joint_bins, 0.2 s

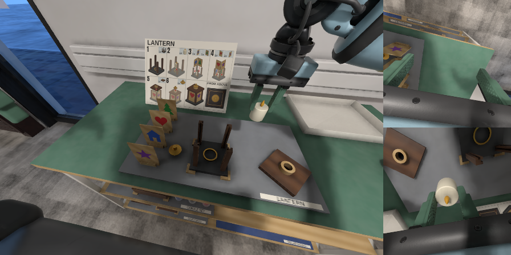R joints 142 28 -88 89 -74 101 -115, 533 -124 198, 0 0 -100, 3 100 0, 36. L joints 47 123 16 121 -47 97 -146, 327 376 279, 0 0 -100, 0 100 0, 110. Torso joints 310. Base. Head 10 46. Camera 223 14 410, 68 12 -73, 17 -99 0

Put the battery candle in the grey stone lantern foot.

130 112 130 136 133 123 152 0 128 128 128 128 128 128 128 255 128 128 128 128 128 128
